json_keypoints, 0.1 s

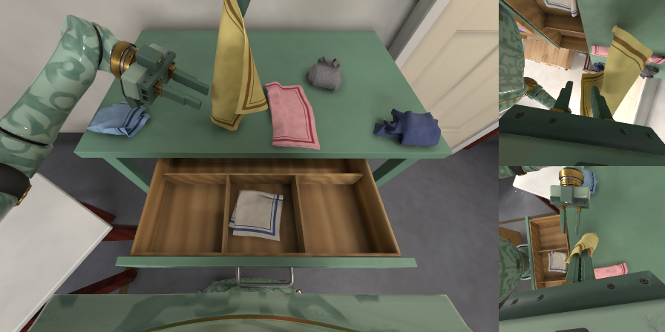R 575 15 1058, -4 46 -89, 100 8 0, 2. L 529 102 924, -23 -91 -34, 97 -24 -1, 34. Base. Head 0 60. Camera 212 0 1186, 50 0 -87, 0 -100 0
{"right": {"points": [579.5, -40.8, 1163.9, 563.7, 13.8, 1057.7, 585.5, 15.6, 1057.6]}, "left": {"points": [557.0, 211.9, 964.4, 555.1, 95.9, 923.5, 503.1, 109.0, 924.0]}, "base": [0.0, 0.0, 0.000], "head": [0.001, 1.047]}

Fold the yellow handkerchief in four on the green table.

{"right": {"points": [579.5, -41.0, 1164.0, 564.4, 13.7, 1057.8, 584.6, 15.4, 1057.7]}, "left": {"points": [544.1, 190.2, 963.0, 547.6, 74.3, 922.0, 495.0, 85.1, 922.1]}}
